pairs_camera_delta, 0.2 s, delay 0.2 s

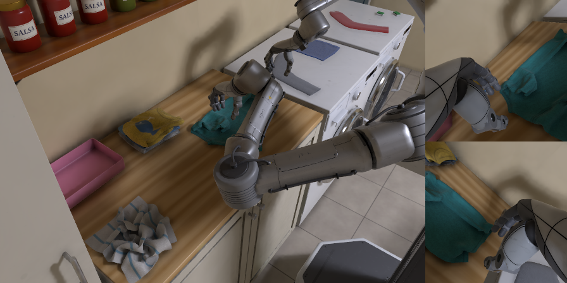R 258 -278 1422, 0 74 67, -86 -34 38, 49, tips 13 18 134, 25 84 135, 6 84 135, -11 84 132. L 50 -105 1230, -3 72 69, 63 56 -55, 50, tips 13 -18 134, 25 -84 135, 6 -84 135, -12 -84 131. Base. Camera 915, 0 -75 -67

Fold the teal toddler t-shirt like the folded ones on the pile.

R: position x=-2 y=+7 z=+6 rotation rx=+0.5 ry=-0.2 rz=+1.1 grip=-2 thumb thumb_x=+0 thumb_y=+1 thumb_z=+0 index index_x=+0 index_y=-2 index_z=+0 middle middle_x=+0 middle_y=-2 middle_z=+0 ring ring_x=+0 ring_y=-1 ring_z=+0 | L: position x=+11 y=+6 z=+7 rotation rx=+0.0 ry=-0.3 rz=-0.4 grip=-1 thumb thumb_x=+0 thumb_y=-1 thumb_z=+0 index index_x=+0 index_y=+1 index_z=+0 middle middle_x=+0 middle_y=+1 middle_z=+0 ring ring_x=+0 ring_y=+1 ring_z=+0 | base forward=+0 left=+0 turn_left=+0.0
